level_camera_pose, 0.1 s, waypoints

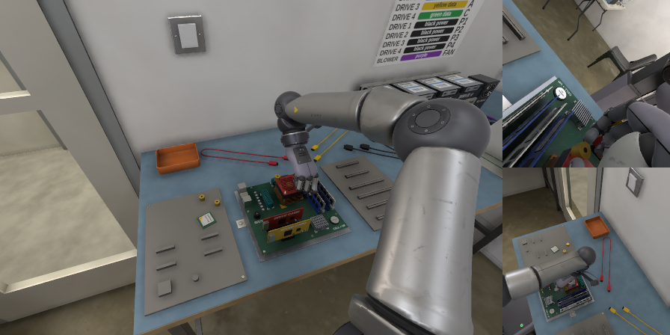R 129 418 385, 0 100 0, 31 0 -95, 11, tips 14 23 90, 15 56 92, 5 37 62, -8 34 55. Base. Head -30 42. Camera 477, 0 67 74, 100 0 0
R532604346500600500531500405011t500500500i500500500m500500500r500500500 B500500500 E500500

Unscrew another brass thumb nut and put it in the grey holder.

R532604346500600500470500404011m500500498r500501498 B501501500 E499500
